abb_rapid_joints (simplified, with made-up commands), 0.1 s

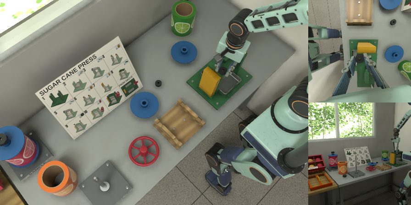R joints -11 2 -2 137 0 40 80, 327 46 995, 0 0 -100, 94 33 0, 30. Torso joints 387. Base. Camera 42 625 1982, 32 -25 -91, -63 -78 -1
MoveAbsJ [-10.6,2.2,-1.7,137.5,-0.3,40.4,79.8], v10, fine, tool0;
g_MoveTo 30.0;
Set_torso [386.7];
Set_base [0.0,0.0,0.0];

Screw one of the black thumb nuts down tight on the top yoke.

MoveAbsJ [-11.3,1.9,-2.3,137.8,-0.4,40.0,106.5], v30, fine, tool0;
g_MoveTo 22.6;
Set_base [0.0,0.1,0.0];
